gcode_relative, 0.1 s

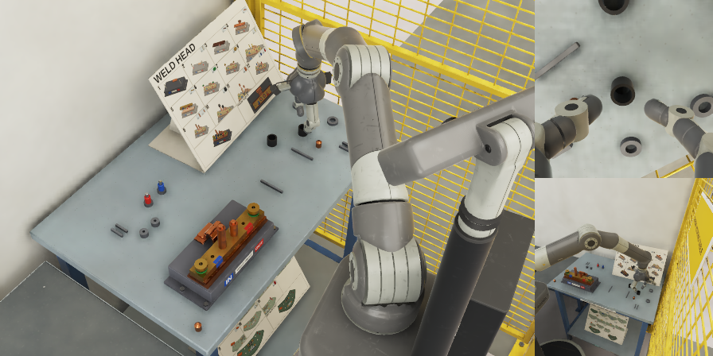R 476 -580 60, 3 -3 -100, 69 -72 5, 40, tips 0 -33 175, 30 123 159, 0 30 178, -30 124 157. Camera -69 748 1446, 29 -59 -75, -89 -45 0

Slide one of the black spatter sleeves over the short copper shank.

G91 G1 X-0.2 Y0.2 Z-2.1 A0.0 B0.0 C0.0 S40.8
